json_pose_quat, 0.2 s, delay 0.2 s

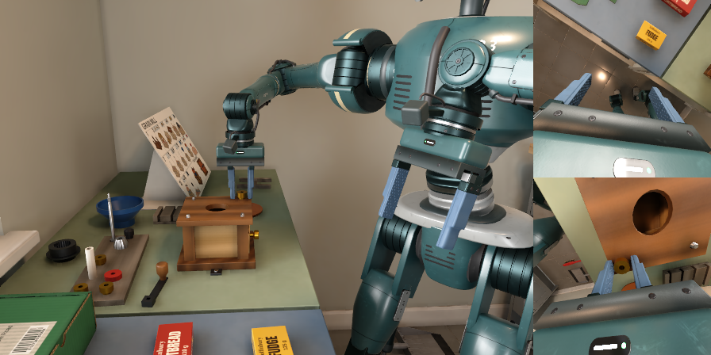R 240 -404 129, 0 0 -100, 75 -67 0, 31. L 351 93 231, 30 -11 -95, -34 -94 0, 102. Base. Camera 845 333 444, -66 -70 -28, -73 68 0
{"right": {"position": [0.240, -0.404, 0.129], "rotation": [0.001, -0.913, -0.409, 0.000], "gripper": 0.031}, "left": {"position": [0.351, 0.093, 0.231], "rotation": [0.027, 0.972, -0.173, 0.157], "gripper": 0.102}, "base": [0.000, 0.000, 0.000]}

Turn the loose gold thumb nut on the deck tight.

{"right": {"position": [0.240, -0.404, 0.128], "rotation": [0.001, -0.628, -0.779, -0.001]}}
